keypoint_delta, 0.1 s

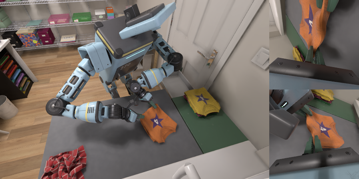R 48 713 432, 75 61 25, 56 -39 -73, 6. L 137 715 509, 66 70 -28, -46 67 58, 9. Base. Camera 1553, 0 73 69, 100 0 0

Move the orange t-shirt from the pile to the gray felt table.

R494520509503497496498500503 L493520509499501500503495495 B500500500
